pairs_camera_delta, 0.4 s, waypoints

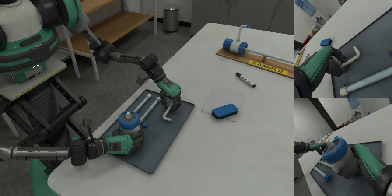R -54 117 840, 33 -31 89, 94 16 -29, 43, tips 15 17 123, 22 75 124, 4 74 124, -12 79 121, -27 83 108. L 101 41 977, 6 77 64, -86 -28 42, 15, tips 15 -30 124, 23 -59 125, 6 -61 125, -10 -40 66, -21 -39 60. Base. Camera 667, -4 -78 -63

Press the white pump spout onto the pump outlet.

R: position x=+0 y=+0 z=+0 rotation rx=-0.1 ry=-0.5 rz=-0.4 grip=-14 thumb thumb_x=+3 thumb_y=+46 thumb_z=-16 index index_x=-2 index_y=-24 index_z=-5 middle middle_x=+1 middle_y=-15 middle_z=-6 ring ring_x=+0 ring_y=-8 ring_z=+0 little little_x=-1 little_y=-4 little_z=+1 | L: position x=+0 y=+3 z=+3 rotation rx=-0.3 ry=+0.2 rz=+0.5 grip=-15 thumb thumb_x=+0 thumb_y=-3 thumb_z=+0 index index_x=+0 index_y=+2 index_z=+0 middle middle_x=+0 middle_y=+8 middle_z=+0 ring ring_x=+0 ring_y=+0 ring_z=-1 little little_x=-1 little_y=+0 little_z=+0 | base forward=+0 left=+0 turn_left=+0.0
